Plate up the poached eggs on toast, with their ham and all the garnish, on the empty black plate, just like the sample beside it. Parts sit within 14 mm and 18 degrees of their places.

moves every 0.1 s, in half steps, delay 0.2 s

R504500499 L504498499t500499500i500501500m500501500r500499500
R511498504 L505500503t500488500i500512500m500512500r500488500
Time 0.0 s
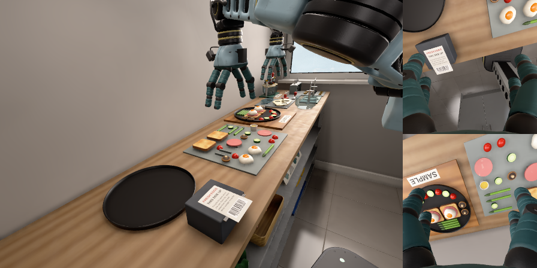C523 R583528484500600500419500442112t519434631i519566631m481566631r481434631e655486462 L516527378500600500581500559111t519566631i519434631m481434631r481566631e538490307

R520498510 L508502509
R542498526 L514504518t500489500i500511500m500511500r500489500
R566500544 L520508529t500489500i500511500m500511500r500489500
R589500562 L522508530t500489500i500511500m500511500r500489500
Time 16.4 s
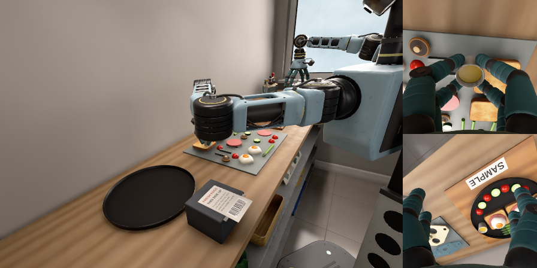C523 R631548524500600500406500465112t519434631i519566631m481566631r481434631e687506474 L493582427501600501417500555012t519515631i519486631m481485631r481515631e503532351

L402498407
L405500409500496502500
L409504412e512504469
L422518425e508506480
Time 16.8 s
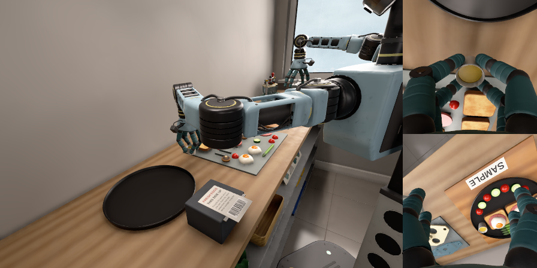C523 R631548524500600500406500465112t519434631i519566631m481566631r481434631e687506474 L476583412501600501415501553012t519515631i519486631m481485631r481515631e506531341

L440534440498498502500e504506489
L460546461e499502496
L479552476e498500500
L492546489e496502503
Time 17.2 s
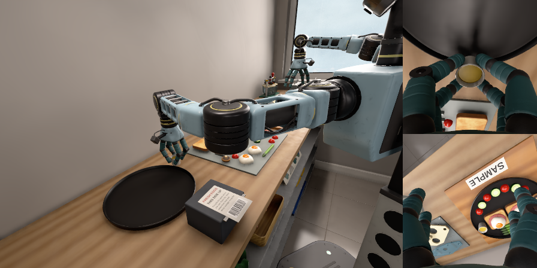C523 R631547524500600500406500465112t519434631i519566631m481566631r481434631e687506474 L464588401501600501415500552012t519515631i519486631m481485631r481515631e508532338

L499536496
L502520498
Lt499496499i501507498m501506498r501492497
Lt499497499i501506498m501505498r501494497
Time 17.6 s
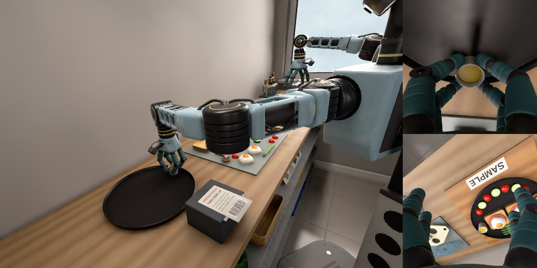C523 R631548524500600500406500465112t519434631i519566631m481566631r481434631e687506474 L462595400500600500415500552012t519515631i519486631m481485631r481515631e508532338

Li501506498m501505498
Li501506498m501505498r501494498
Li501506498m501505498r501494498
hold
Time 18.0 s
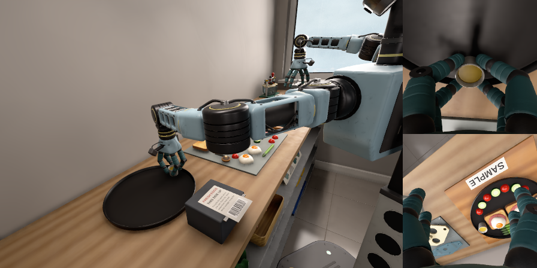C523 R631548524500600500406500465112t519434631i519566631m481566631r481434631e687506474 L462595400500600500415500552013t519515631i519486631m481485631r481515631e508532338

hold
L504498501
hold
hold
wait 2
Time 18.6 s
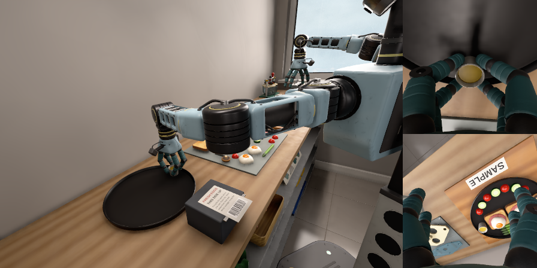C523 R631548524500600500406500465112t519434631i519566631m481566631r481434631e687506474 L462595400500600500415500552013t519515631i519486631m481485630r481515631e508532338

Lt500498499i500503499m500503499r500497499
Lt500499500i500499500m500500501r500501500
Lt500502500i500498500m500498500r500502500
Lt500505500i500496500m500496500r500504500
Lt500509500i500491500m500492500r500508500
Li500490499m500491500r500508500
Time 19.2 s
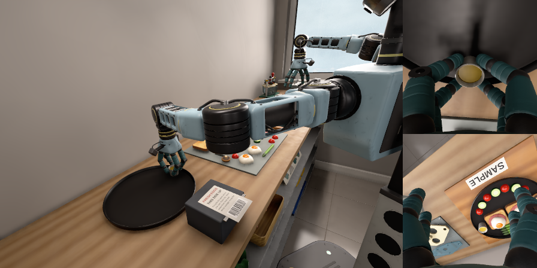C523 R631548524500600500406500465112t519434631i519566631m481566631r481434631e687506474 L462595400500600500415500552016t519516631i519484631m481483631r481517631e508532338

Lt500504500i500494500m500495500r500505500
Li500498500m500499500
L502490500i500501500
L504480499
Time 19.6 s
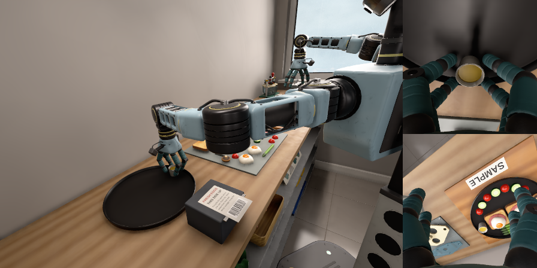C523 R631548524500600500406500465112t519434631i519566631m481566631r481434631e687506474 L462595400500600500415500552033t519524631i519475631m481475631r481524631e508532338

L504462499
L506444501
L524440510500506500500
L558452527500514500500
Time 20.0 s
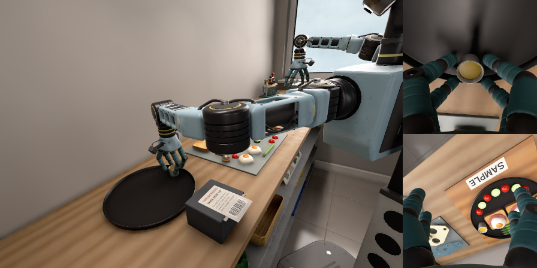C523 R631548524500600500406500465112t519434631i519566631m481566631r481434631e687506474 L463591400500600500415500552032t519524631i519476631m481476631r481524631e508532337

L590470542500524500500
L610484552500530498500
L619492556500532498500
L624498559500532498500
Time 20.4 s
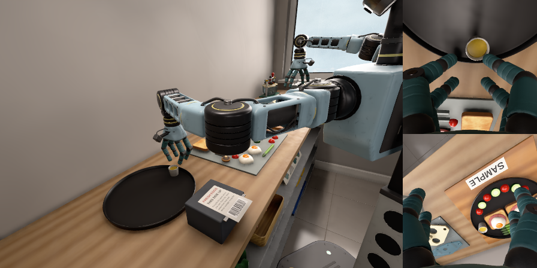C523 R631548524500600500406500465112t519434631i519566631m481566631r481434631e687506474 L472584405500600501420499560032t519524631i519476631m481476631r481524631e508532337

L626500559500534498500
L626500559500534498500
L626500559502534498500
L626500559502532498500
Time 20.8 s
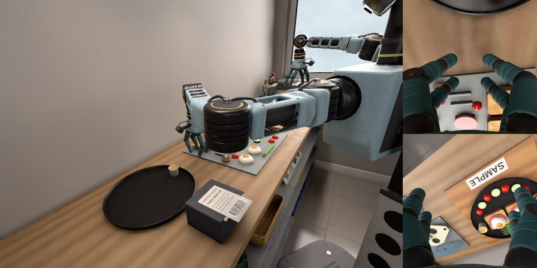C523 R631548524500600500406500465112t519434631i519566631m481566631r481434631e687506474 L493583415500600500433500574032t519524631i519476631m481476631r481524631e507531340

L626500559502532498500
L626500559500534498500
Re500502500 L626498561500534498500e476500594
L626500561500534498500
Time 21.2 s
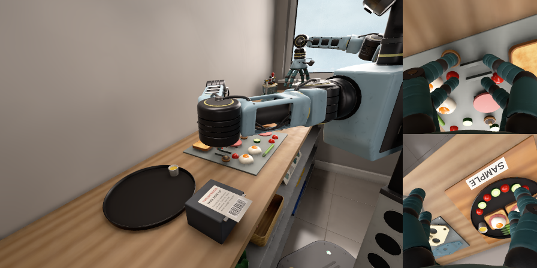C523 R631548524500600500406500465112t519434631i519566631m481566631r481434631e687506474 L513583424500600500448500585032t519524631i519476631m481476631r481524631e503532350

L626498559502534500500
L626500559502534500500
L626498559502534498500
L626500559500532498500
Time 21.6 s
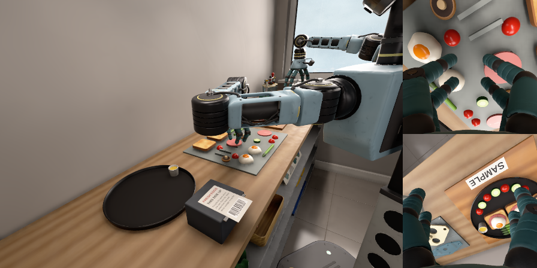C523 R631548524500600500406500465112t519434631i519566631m481566631r481434631e687506474 L534583435499600500466500594032t519524631i519476631m481476631r481524631e500532369

L626500559500532498500
L626500559502532498500
L623502558502532498500e549498627
L619506554502532498500e560496621
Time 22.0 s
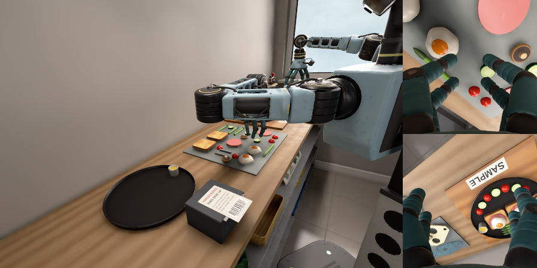C523 R631548524500600500406500465112t519434631i519566631m481566631r481434631e687506474 L555583445499600499484501599032t519524631i519476631m481476631r481524631e504532392

L612510552502530498500e564498608
L605516549502528498500
L587516540502524500500
L565514528502518500500
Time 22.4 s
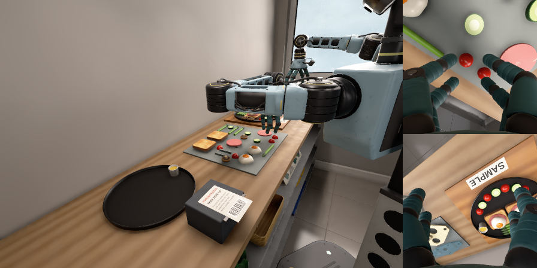C523 R631548524500600500406500465112t519434631i519566631m481566631r481434631e687506474 L574584454500600499502501600032t519524631i519476631m481476631r481524631e515531411

L540510517
L520506506502506498500
L508502500
hold
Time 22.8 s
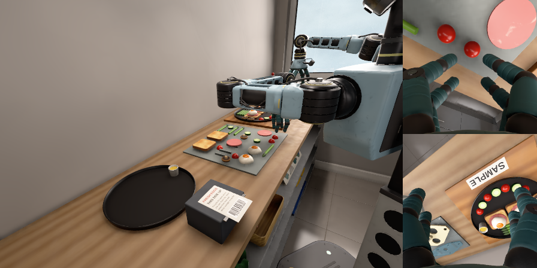C523 R631548524500600500406500465112t519434631i519566631m481566631r481434631e687506474 L585587459500600500512500599032t519524631i519476631m481476631r481524631e521532418

L502498498500500500500
hold
L500500498
hold
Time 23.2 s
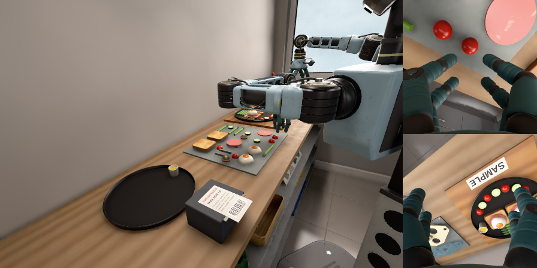C523 R631548524500600500406500465112t519434631i519566631m481566631r481434631e687506474 L586587459500600500513500599032t519524631i519476631m481476631r481524631e521532418

L500500498
L498500498
L498500498
hold
hold
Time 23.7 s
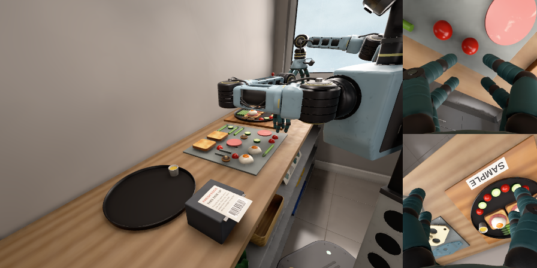C523 R631548524500600500406500465112t519434631i519566631m481566631r481434631e687506474 L585587459500600500513500599032t519524631i519476631m481476631r481524631e521532418

hold
L499510496t500502500i500498500m500498500r500502500
L497522496
L497536496m500498500
L498544498
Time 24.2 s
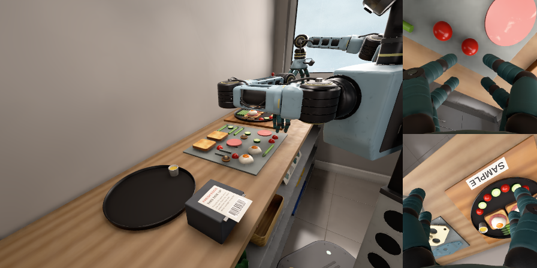C523 R631548524500600500406500465112t519434631i519566631m481566631r481434631e687506474 L585588459500600500513500599033t519525631i519475631m481476631r481525631e521533418

L500544498
L500536498
hold
L500510498
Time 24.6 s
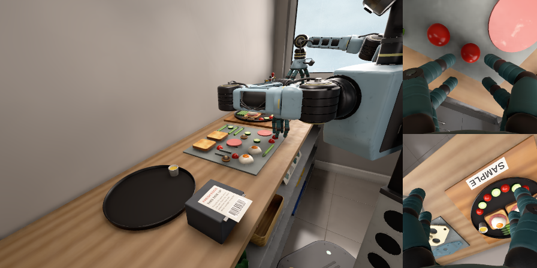C523 R631548524500600500406500465112t519434631i519566631m481566631r481434631e687506474 L585595459500600499513500599035t519526631i519474631m481474631r481526631e521536418

hold
hold
hold
Lt500488500i500512500m500512500r500488500
hold
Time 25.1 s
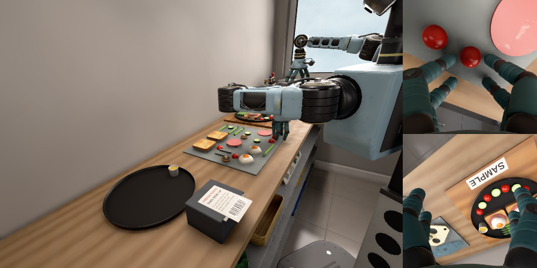C523 R631548524500600500406500465112t519434631i519566631m481566631r481434631e687506474 L585597459500600500513500599035t519526631i519474631m481474631r481526631e521537418

Lt500489500i500512500m500511500r500489500
L500502498t500497499i500506498m500506498r500495498
Lr500497498
Lt500495498i500509497m500505498r500496498
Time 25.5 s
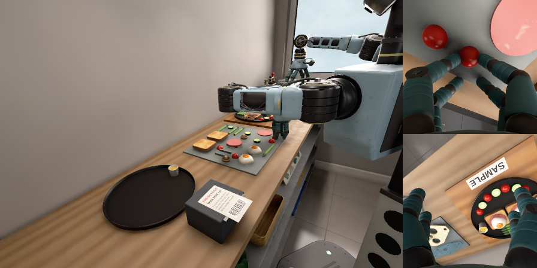C523 R631548524500600500406500465112t519434631i519566631m481566631r481434631e687506474 L585596459500600500513500599019t519516632i519481632m481485631r481515631e521537418

Li500508498
Lr500497500
hold
hold
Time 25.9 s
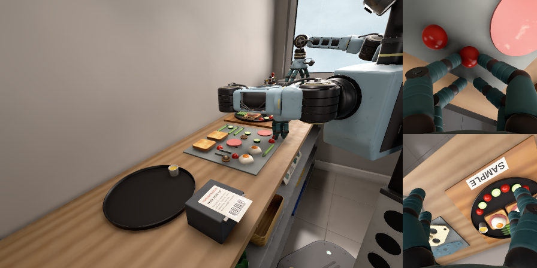C523 R631548524500600500406500465112t519434631i519566631m481566631r481434631e687506474 L585597459500600500513500599017t519516631i519482631m481490629r481511629e521537418

L500488498
L497472496
L484450489502496500500
L467436478502492500500
L437444459500488500500
